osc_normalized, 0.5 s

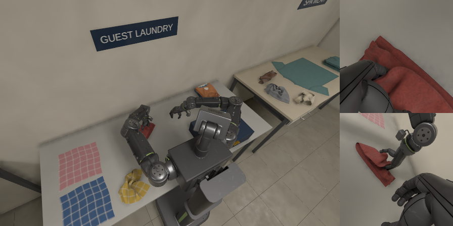R 468 -129 161, 0 0 -100, 61 79 0, 37, tips 13 15 105, 18 64 105, 3 64 105, -11 65 102, -23 66 92. L 546 116 41, -38 60 -71, -37 60 71, 42, tips 13 -12 105, 17 -67 105, 3 -66 105, -11 -66 102, -24 -67 92. Base. Camera -147 306 1116, 54 -34 -77, -48 -88 5

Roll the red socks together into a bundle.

[0.000, 0.000, 0.000, 0.000, 0.000, 0.000, 0.09, 0.000, 0.000, 0.000, 0.000, 0.000, 0.000, 0.000, 0.000, 0.000, 0.000, 0.000, 0.000, 0.000, 0.000, 0.000, 0.036, -0.060, 0.018, 0.000, 0.000, 0.000, 0.01, -0.004, -0.007, 0.000, -0.003, 0.007, -0.002, 0.000, 0.006, 0.002, 0.000, 0.000, 0.000, 0.000, 0.000, 0.000, 0.000, 0.000, 0.000]
